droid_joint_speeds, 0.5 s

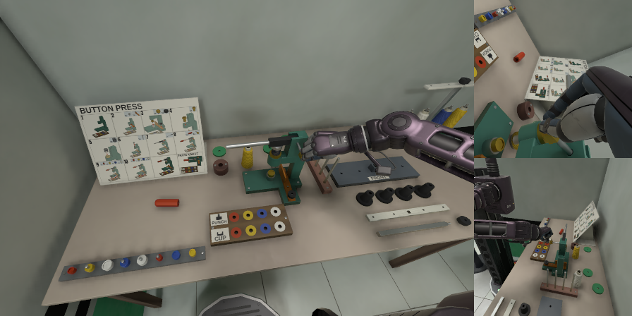R joints 89 83 -98 106 141 -47 -96, 445 -252 211, 39 26 -88, 2 96 29, 0, tips 13 36 104, 13 47 106, 5 36 62, -8 34 55, -18 32 50. Torso joints 682. Base. Camera 128 -14 602, 66 -9 -75, -14 -99 0

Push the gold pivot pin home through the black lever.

[-0.01, -0.08, 0.02, -0.11, 0.02, -0.03, -0.01, 1.00, 0.002, 0.013, -0.004, 0.002, -0.011, -0.004, 0.002, 0.000, -0.005, 0.000, 0.000, -0.003, 0.002, 0.001, -0.004, 0.000, 0.000, 0.000, 0.000]
